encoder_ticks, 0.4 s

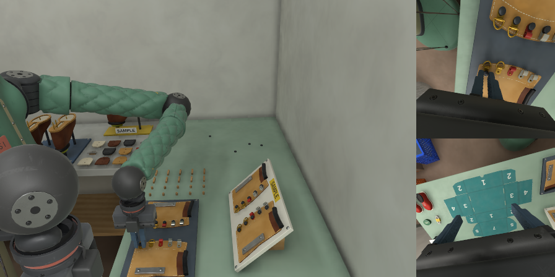R joints 6 105 1 122 106 -87 31, 548 -541 323, 0 0 -100, 0 100 0, 110. L joints 76 22 -96 124 72 -88 13, 499 -88 37, 1 0 -100, 100 1 1, 11. Torso joints 636. Base. Camera 734 -809 707, -3 90 -43, 100 1 -4
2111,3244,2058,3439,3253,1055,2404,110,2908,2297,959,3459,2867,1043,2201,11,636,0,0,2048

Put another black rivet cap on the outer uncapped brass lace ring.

2111,3244,2058,3439,3253,1055,2404,110,2904,2296,956,3457,2861,1045,2201,0,636,0,0,2048
